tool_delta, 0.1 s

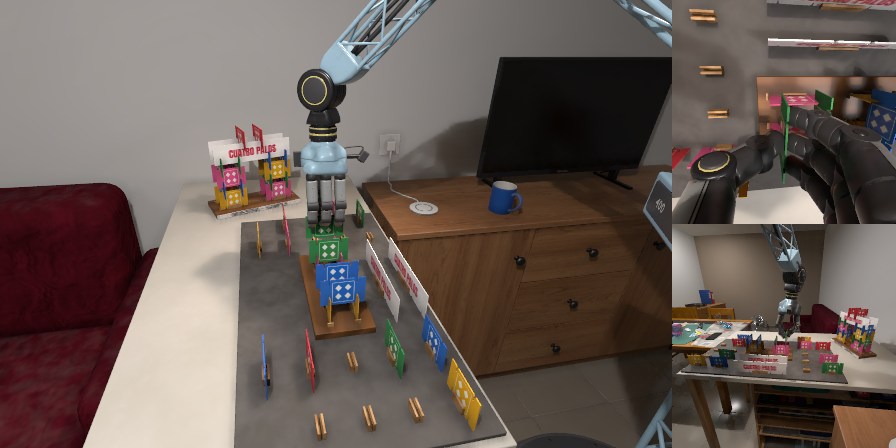R -20 406 799, 2 99 -12, 15 -12 -98, 0, tips 0 -10 176, 30 10 178, 0 10 177, -30 10 178. Base. Camera 552, 1 47 88, 100 -2 0

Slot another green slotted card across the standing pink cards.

R500506503499501494500t500512495i500492497m500495498r500493497 B500500500
